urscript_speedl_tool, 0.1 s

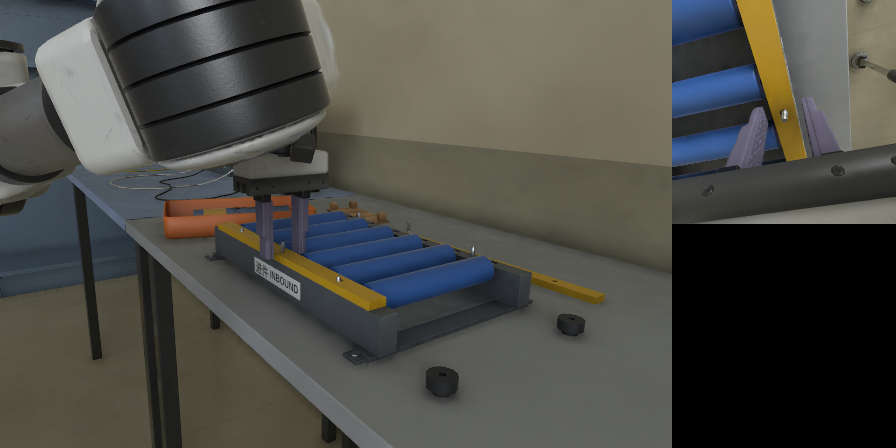R -65 179 609, 1 100 -1, -82 0 -57, 35. Base. Camera 1043, 0 24 97, 100 -2 0

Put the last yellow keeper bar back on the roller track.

speedl(in_tool([0.001, -0.012, -0.097, 0.00, 0.00, 0.00]), a=5)
rq_move(173)
set_base([0.000, 0.000, 0.00])
